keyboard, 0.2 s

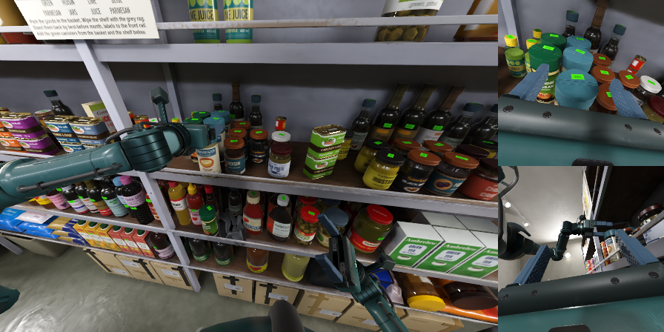R 171 356 221, -62 -75 24, 34 1 94, 100. L -132 178 444, 17 20 97, 98 -1 -17, 94. Base. Head 10 35. Camera 1440, 0 57 82, 100 0 0

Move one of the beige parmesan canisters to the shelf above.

L> d1 f17 w10
